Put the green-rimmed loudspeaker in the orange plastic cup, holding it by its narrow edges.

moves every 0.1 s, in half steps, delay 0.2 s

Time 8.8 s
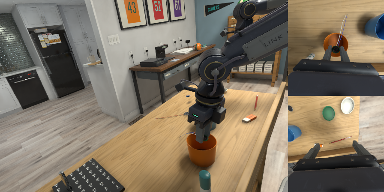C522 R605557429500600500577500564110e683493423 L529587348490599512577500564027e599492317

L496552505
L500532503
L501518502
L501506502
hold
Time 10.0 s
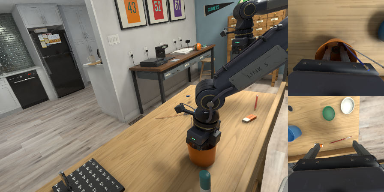C522 R605557429500600500577500564110e683493423 L528603349490599512577500564033e591496320

L505468496
L508444494
L511422491
L511410489
L511404489
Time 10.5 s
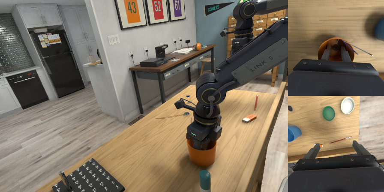C522 R605557429500600500577500564110e683493423 L528595348490599512577500564033e597493318

L511406489500500500540
L511406489500500500540
L511414489500500500540
L511428491500500500540
L508452494500500500540
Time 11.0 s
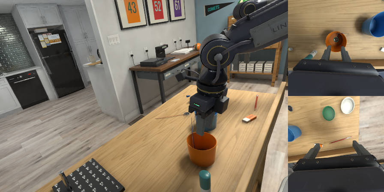C522 R605557429500600500577500564110e683493423 L531570345490599512577500564033e609488313

L505478496500500500540
L502494499500500500540
L503498500500500500537
hold
hold
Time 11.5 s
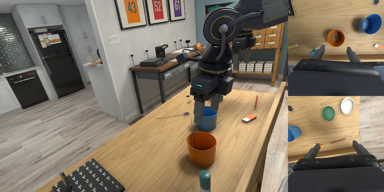C522 R605557429500600500577500564110e683493423 L532562344490599512577500564081e611488312

hold
hold
hold
hold
hold
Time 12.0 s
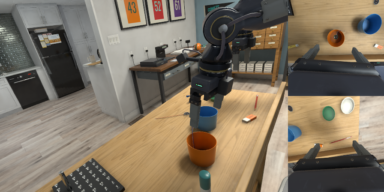C522 R605557429500600500577500564110e683493423 L532562344490599512577500564110e611488312

hold
hold
hold
hold
hold
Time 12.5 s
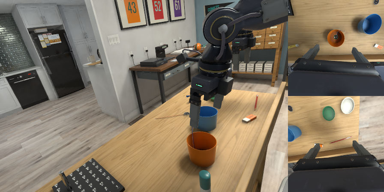C522 R605557429500600500577500564110e683493423 L532562344490599512577500564110e611488312

done
